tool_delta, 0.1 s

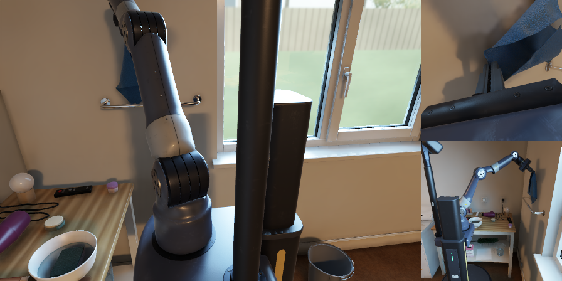R -333 -31 1108, -10 58 81, 8 81 -58, 3. Camera 1378, 0 37 93, 100 1 0

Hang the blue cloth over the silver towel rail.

R500537524493500500502
